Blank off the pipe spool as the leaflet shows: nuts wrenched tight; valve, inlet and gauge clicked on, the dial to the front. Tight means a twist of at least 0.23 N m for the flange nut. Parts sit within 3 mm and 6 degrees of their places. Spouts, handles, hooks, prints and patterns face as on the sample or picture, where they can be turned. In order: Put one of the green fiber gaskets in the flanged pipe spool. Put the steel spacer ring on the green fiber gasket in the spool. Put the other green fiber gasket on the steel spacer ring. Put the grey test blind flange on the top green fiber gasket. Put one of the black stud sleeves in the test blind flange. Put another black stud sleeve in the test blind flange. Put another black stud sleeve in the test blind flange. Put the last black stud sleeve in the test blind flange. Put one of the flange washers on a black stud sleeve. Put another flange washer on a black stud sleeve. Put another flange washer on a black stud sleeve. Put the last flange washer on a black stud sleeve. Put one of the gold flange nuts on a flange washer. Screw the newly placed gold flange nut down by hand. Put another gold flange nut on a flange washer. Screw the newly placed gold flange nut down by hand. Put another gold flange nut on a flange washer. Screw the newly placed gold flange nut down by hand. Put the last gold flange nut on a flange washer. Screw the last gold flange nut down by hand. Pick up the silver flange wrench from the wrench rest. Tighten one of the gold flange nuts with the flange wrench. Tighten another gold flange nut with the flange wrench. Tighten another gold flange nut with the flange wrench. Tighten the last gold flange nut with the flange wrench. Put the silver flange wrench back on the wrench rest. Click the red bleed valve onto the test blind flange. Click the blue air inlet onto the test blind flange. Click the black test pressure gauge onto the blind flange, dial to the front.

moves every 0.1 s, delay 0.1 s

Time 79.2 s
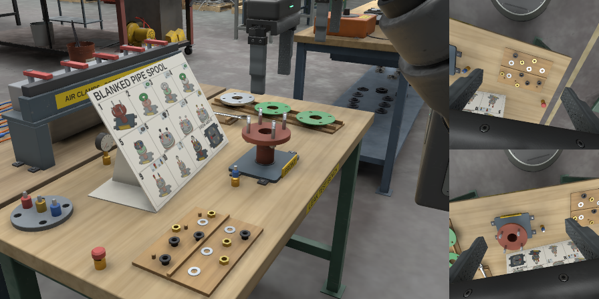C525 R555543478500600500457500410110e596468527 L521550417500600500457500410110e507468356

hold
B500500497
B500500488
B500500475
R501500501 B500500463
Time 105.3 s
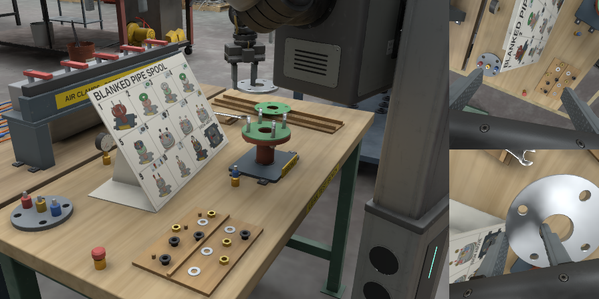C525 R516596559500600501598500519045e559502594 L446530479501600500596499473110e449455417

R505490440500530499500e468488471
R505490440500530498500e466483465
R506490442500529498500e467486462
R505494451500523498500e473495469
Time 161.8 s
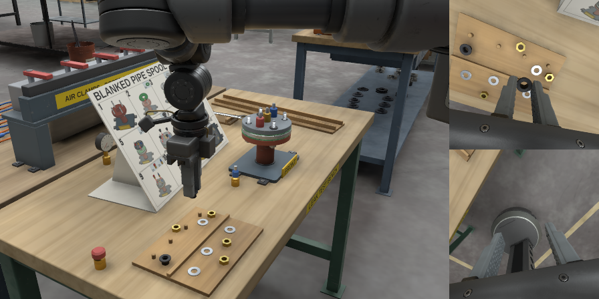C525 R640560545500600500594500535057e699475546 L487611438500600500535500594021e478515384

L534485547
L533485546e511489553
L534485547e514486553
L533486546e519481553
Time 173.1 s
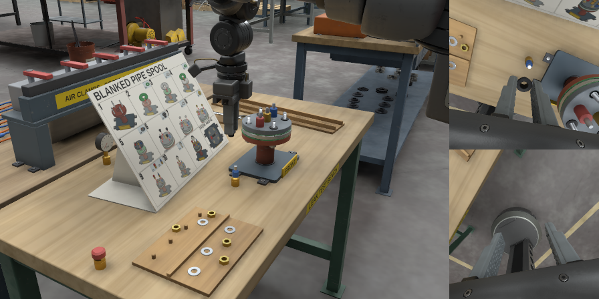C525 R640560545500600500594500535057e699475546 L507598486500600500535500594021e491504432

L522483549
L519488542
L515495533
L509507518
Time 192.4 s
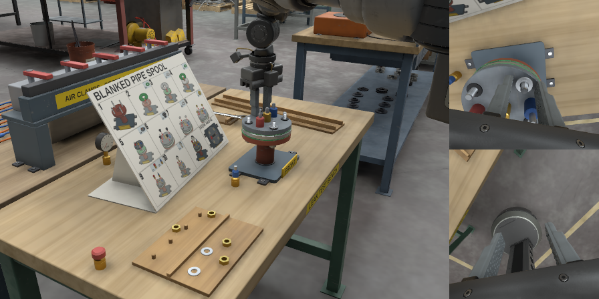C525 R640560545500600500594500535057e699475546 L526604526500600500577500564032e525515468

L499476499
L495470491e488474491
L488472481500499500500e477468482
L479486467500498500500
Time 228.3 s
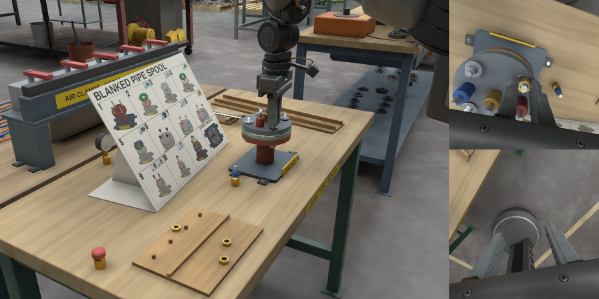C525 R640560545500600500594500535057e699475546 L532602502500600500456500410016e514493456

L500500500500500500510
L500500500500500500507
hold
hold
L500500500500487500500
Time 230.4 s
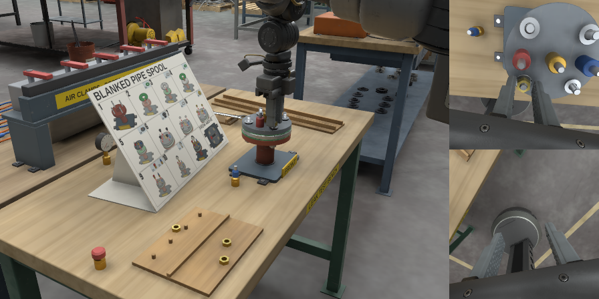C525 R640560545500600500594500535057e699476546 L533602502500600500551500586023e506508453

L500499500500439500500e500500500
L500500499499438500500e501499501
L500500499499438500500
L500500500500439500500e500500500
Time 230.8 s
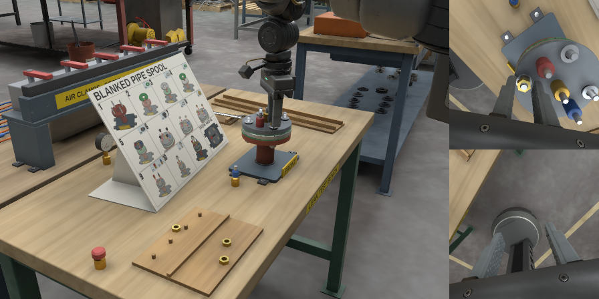C525 R640560545500600500594500535057e699475546 L533602502500600500468500595023e506508453

L500500500500438500500e500501500
L500500500500439500500e500498500
L500500500500439500500e500501500
L500500500500452500500
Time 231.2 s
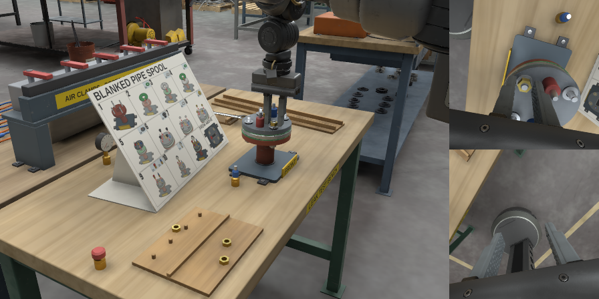C525 R640560545500600500594500535057e699475546 L533602502500600500407500536023e506508453

L500500500500475500500
L500500500500493500496
hold
L500500499500500500500
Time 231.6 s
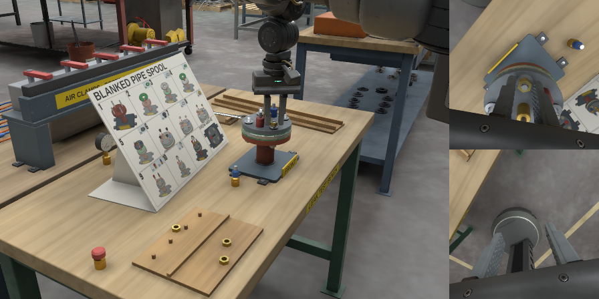C525 R640560545500600500594500535057e699475546 L533602502500600500400500493023e506509453

L500500500500500500496
hold
L500500500500500500496
hold
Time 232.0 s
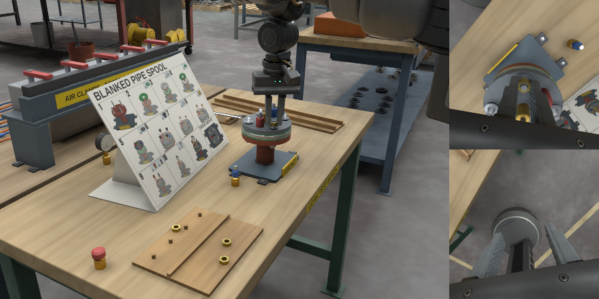C525 R640560545500600500594500535057e699475546 L532602502500600500400500493017e506510453

hold
L500500500500513500500
L500500500500536500500
L500500500500554500500e505487503
L500500500500560500500
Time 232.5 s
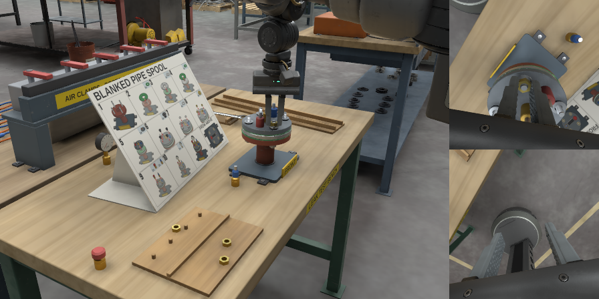C525 R640560545500600500594500535057e699475546 L532602502500600500401500515016e506509453

L500500500500561500500
L500500500500562500500
L500500500500562500505e507484503
L500500500500561500500
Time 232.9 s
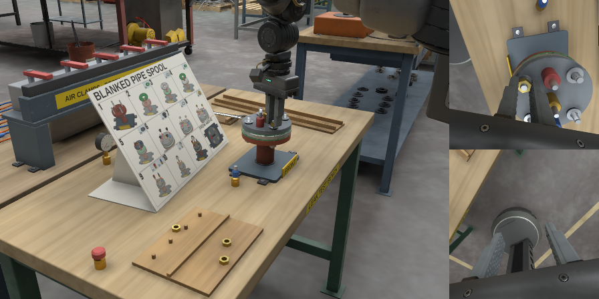C525 R640560545500600500594500535057e699475546 L532602502500600500447500585016e508503454

L500500500500561500500
L500500500500561500500
L500500500500562500500e503494501
L500500500500561500500e500500500
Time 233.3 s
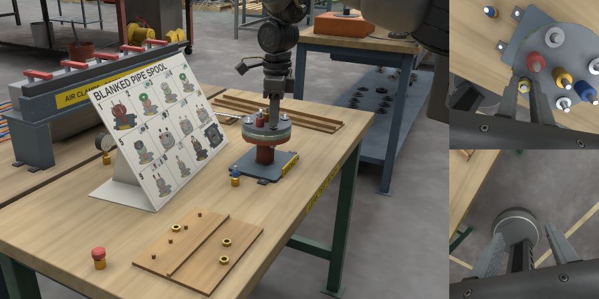C525 R640560545500600500594500535057e699475546 L532602502500600500531500595016e511498455

L500500500500561500500
L500500500500561500500e500500500
L500500500500561500500
L500500500500561500500e498502499
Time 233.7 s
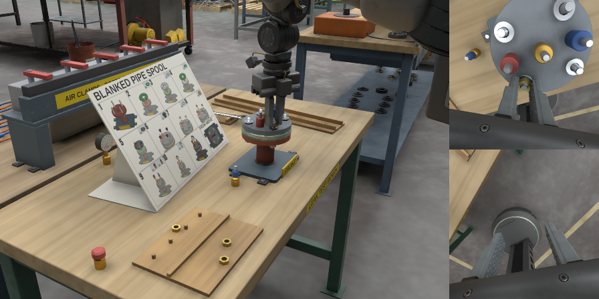C525 R640560545500600500594500535057e699475546 L532602502500600500593500537016e512497455

L500500500500561500500e499501500
L500500500500561500500e498502499
L500500500500561500500
L500500500500561500500e500500500
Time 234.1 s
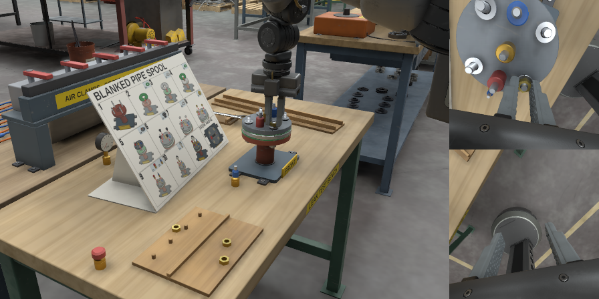C525 R640560545500600500594500535057e699475546 L532602502500600500588500452016e511497455

L501500500500561500500e499503500
L500500500500561500500
L501500500500562500500e504495502
L501500500500561500500
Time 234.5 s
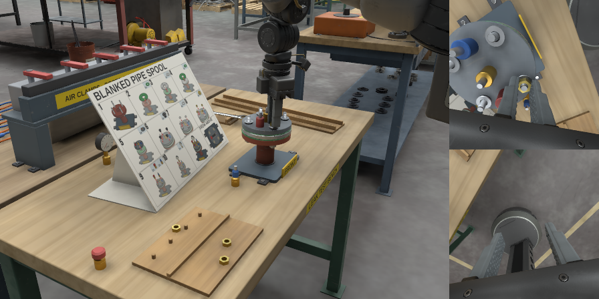C525 R640560545500600500594500535057e699475546 L532602502500600500520500402016e512497455

L500500500500547500500
L500500500500525500500
L500500500500508500500
hold
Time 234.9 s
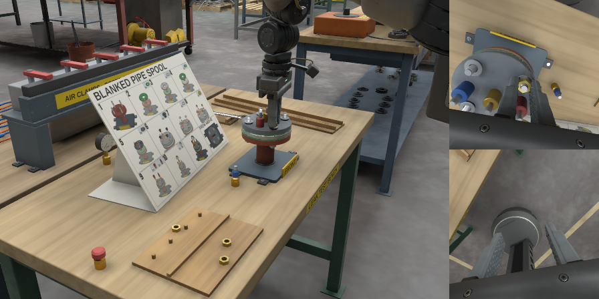C525 R640560545500600500594500535057e699475546 L532602502500600500457500410016e513494456

hold
L500500500500500500510
L500500500500500500507
hold
hold
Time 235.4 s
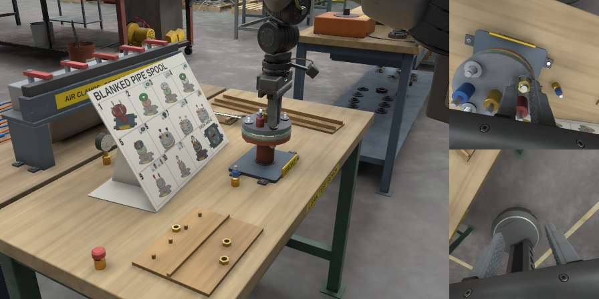C525 R640560545500600500594500535057e699475546 L532602502500600500456500410017e513494456

L500500500500496500500
L500499500500475500500
L500499500500453500500
L500500499500441500500
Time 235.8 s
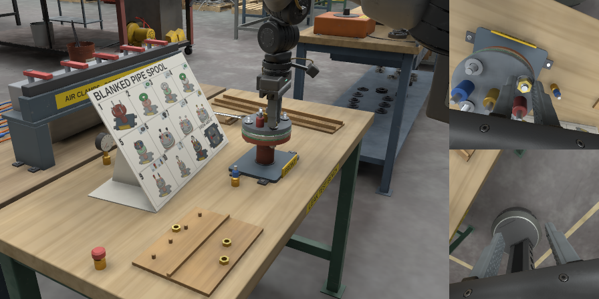C525 R640560545500600500594500535057e699475546 L533602502500600500468500405023e513495456

L500500499500440500500
L500500500500439500500e494510497
L500500500500439500500
L500500500500439500500
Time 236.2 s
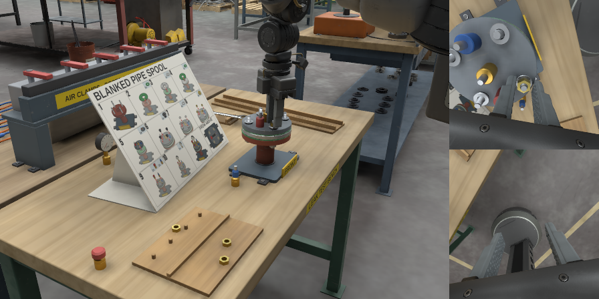C525 R640560545500600500594500535057e699475546 L532602502500600500550500413023e510500454

L500500500500439500500
L500500500500439500500
L500500500500439500500
L500500500500439500500
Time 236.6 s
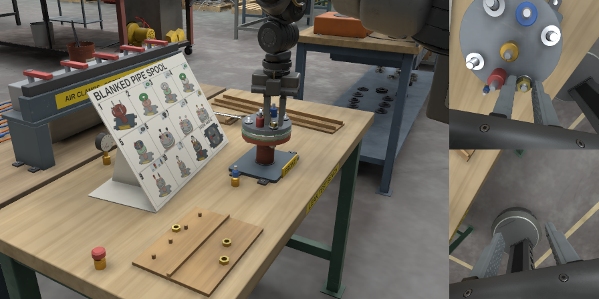C525 R640560545500600500594500535057e699475546 L533602502500600500598500482023e507506453

L500500500500438500500e498503499
L500500500500438500500e500499500
L500500500500439500500e503496502
L500501499500439500500
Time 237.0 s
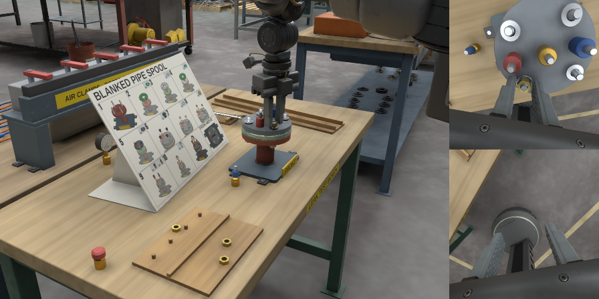C525 R640560545500600500594500535057e699475546 L532602502500600500576500564023e506508453

L500499500500439500500e500498500
L500500499500439500500e500499500
L500499500500438500500e500498500
L500500500499438500500e501502501
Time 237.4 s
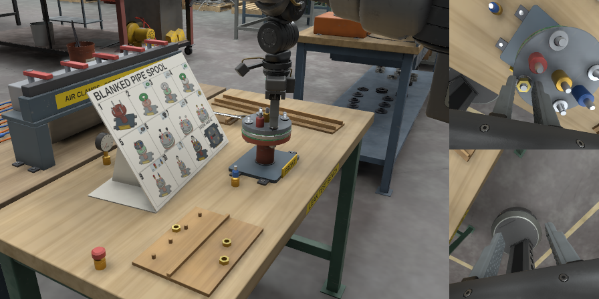C525 R640560545500600500594500535057e699475546 L532602502500600500500500600023e506508453

L500500500500439500500e500499500
L501500500500440500500e500500500
L500499500500439500500e500498500
L500500500500438500500e501500501
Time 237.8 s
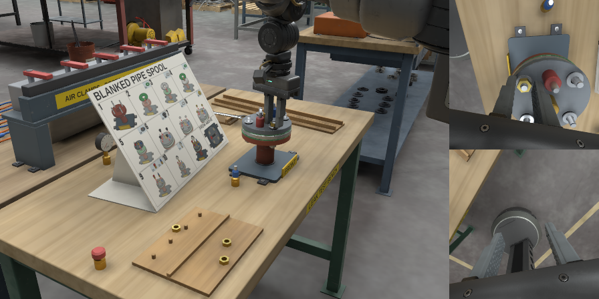C525 R640560545500600500594500535057e699475546 L533602502500600500424500565023e506508453

L500500500500443500500
L500500499500463500500
L500500499500486500496
L500500500500497500500
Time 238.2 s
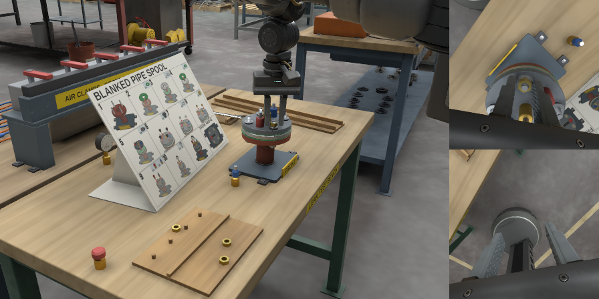C525 R640560545500600500594500535057e699475546 L533602502500600500400500496023e506510453

L500500500
L500500500500500499496
hold
L500500500500500500496
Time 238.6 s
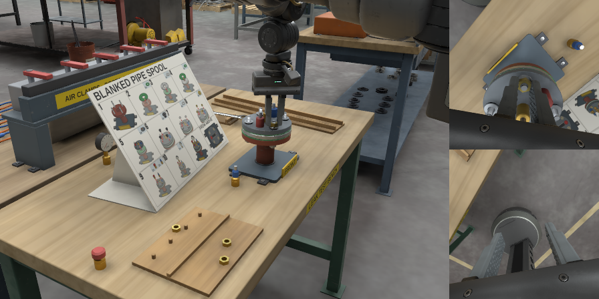C525 R640560545500600500594500535057e699475546 L532602502500600500400500493017e506510452

hold
hold
L500500500500504500500
L500500500500525500500e502492501
L500500500500547500505
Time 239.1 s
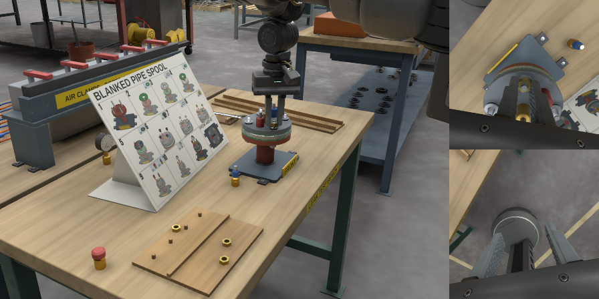C525 R640560545500600500594500535057e699475546 L532602502500600500400500494016e506510452

L500500500500558500500
L500500500500560500500e504487502
L500500500500561500500
L500500500500562500500
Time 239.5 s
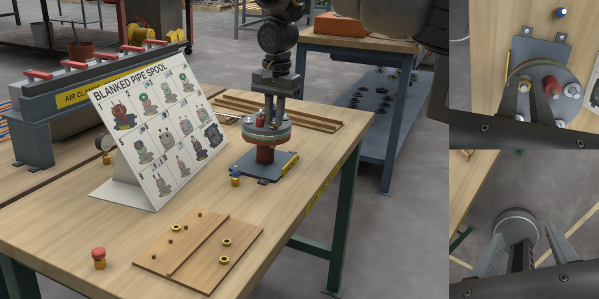C525 R640560545500600500594500535057e699475546 L532602502500600500423500563016e507505453

L500500500500561500500e507485503
L500500500500561500500
L500500500501560500500
L500500500501561500500e503493501
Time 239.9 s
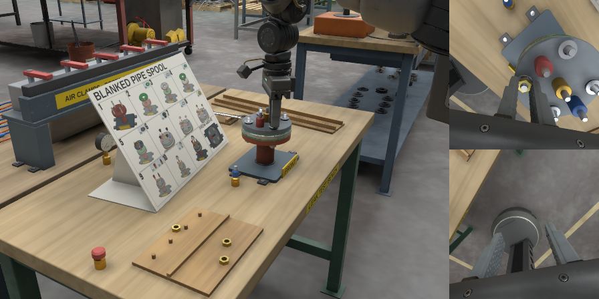C525 R640560545500600500594500535057e699476546 L533602502500600500499500600016e510500455

L500500500500562500500
L500500500500561500500e500500500
L500500500500561500500
L500500500500561500500e498502499
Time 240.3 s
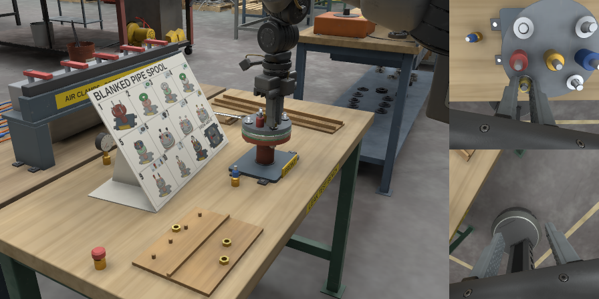C525 R640560545500600500594500535057e699475546 L532602502500600500576500565016e511497455

L500500500501562500500e499502500
L500500500500562500500e498502499
L500500500500561500500e499500499
L501500500500561500500
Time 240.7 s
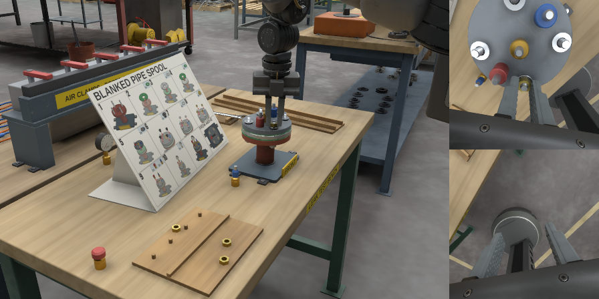C525 R640560545500600500594500535057e699475546 L532602502500600500599500483016e511498455

L501500500500561500500e500500500
L501500500500561500500
L501500500500561499500e498502499
L501500500500562499500
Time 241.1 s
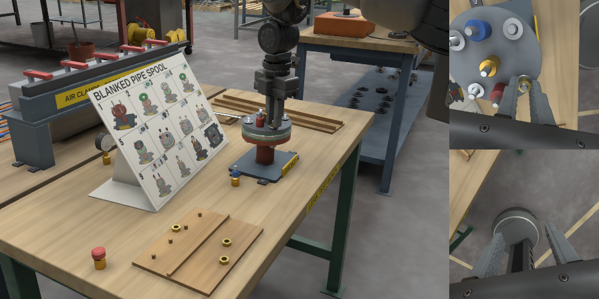C525 R640560545500600500594500535057e699475546 L532602502499600500551500414016e512497455

L501500500500561499500
L501500500500557500500
L501500500500537500500
L501500500500514500500
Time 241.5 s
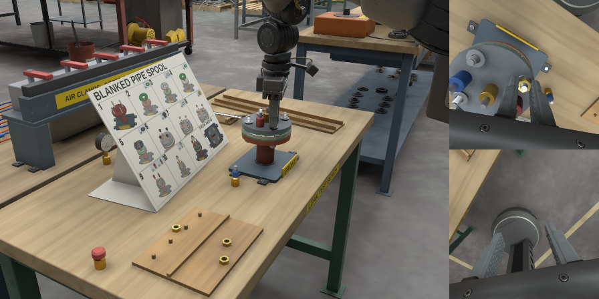C525 R640560545500600500594500535057e699475546 L532602502500600500468500405016e513494456

hold
hold
L501500500500500500510
L501500500500500500507
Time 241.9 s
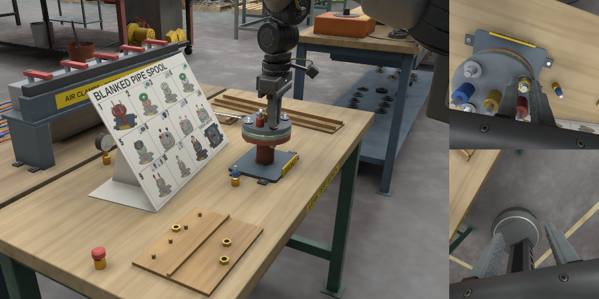C525 R640560545500600500594500535057e699475546 L532602502500600500456500410016e514494456

hold
hold
L499500500500495500500
L499500500500475500500
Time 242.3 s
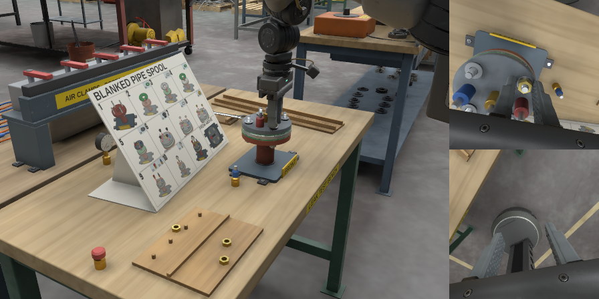C525 R640560545500600500594500535057e699475546 L533602502500600500456500410023e514494457

L500500499500454500500
L500500499500441500500
L499500500500439500500
L500500500500439500500
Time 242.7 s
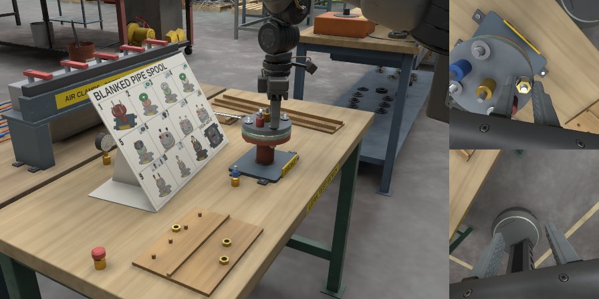C525 R640560545500600500594500535057e699475546 L533602502500600500509500400023e511497455

L500500500500439500500
L500500500500439500500
L500500500500439500500
L500500500500439500500e496510498
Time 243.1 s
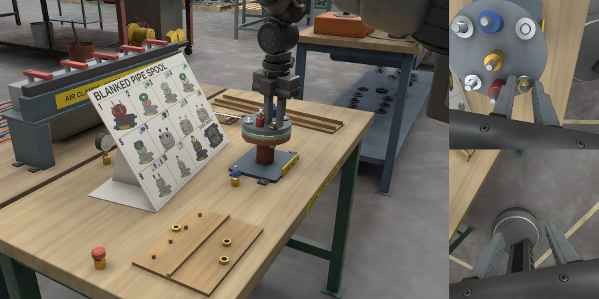C525 R640560545500600500594500535057e699475546 L533602502500600500582500443023e508504454

L500500499500439500500
L500500500500438500500
L500500500500439500500e498506499
L500500500500439500500e500501500
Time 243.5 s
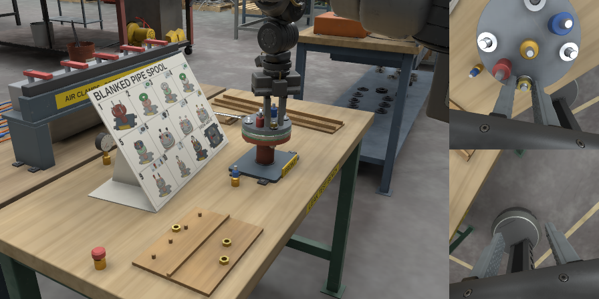C525 R640560545500600500594500535057e699475546 L533602502500600500597500526023e506509453

L500500500500439500500e503497502
L500500499499439500500
L500499500500438500500e500498500
L500500500500438500500
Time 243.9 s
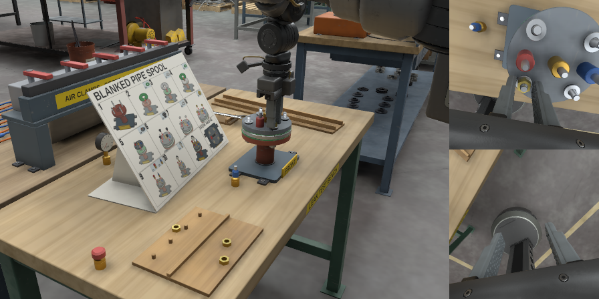C525 R640560545500600500594500535057e699475546 L533602502500600500543500590023e506509453

L500500500500439500500e500498500
L500500499500439500500e502499501
L500499500500439500500e502496501
L500500500500438500500e500500500
